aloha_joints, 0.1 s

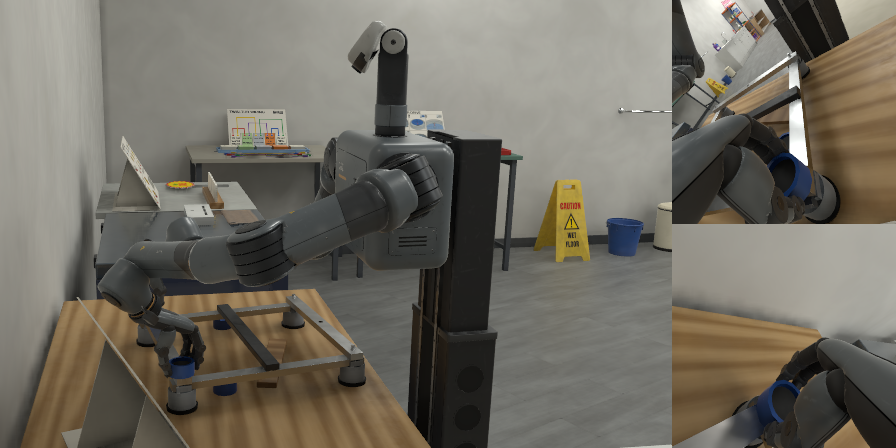R joints 1 39 -18 109 1 -82 73, 524 -380 97, 2 -1 -100, 69 -72 2, 43, tips 16 18 123, 26 77 125, 6 78 125, -15 71 121. L joints 67 30 -77 79 115 -79 -97, 470 -7 92, -3 -3 -100, 87 50 -4, 41, tips 17 -19 123, 26 -77 124, 6 -77 124, -15 -70 121. Torso joints 735. Base. Camera 546 1445 712, -25 -94 -22, -97 25 3
[1.173, 0.527, -1.339, 1.377, 2.008, -1.378, -1.692, 0.43, 0.017, -0.019, 0.123, 0.026, -0.077, 0.124, 0.006, -0.077, 0.124, -0.015, -0.070, 0.121, 0.016, 0.688, -0.311, 1.895, 0.025, -1.437, 1.278, 0.45, 0.016, 0.018, 0.123, 0.026, 0.077, 0.125, 0.006, 0.078, 0.125, -0.015, 0.071, 0.121, 0.735, 0.000, 0.000, 0.000]

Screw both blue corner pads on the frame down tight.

[1.174, 0.517, -1.341, 1.365, 2.003, -1.380, -1.700, 0.28, 0.018, -0.049, 0.114, 0.024, -0.056, 0.120, 0.006, -0.066, 0.121, -0.015, -0.071, 0.121, 0.020, 0.684, -0.313, 1.883, 0.023, -1.434, 1.282, 0.30, 0.023, 0.050, 0.113, 0.024, 0.058, 0.121, 0.006, 0.066, 0.122, -0.015, 0.071, 0.120, 0.735, 0.000, 0.000, 0.000]
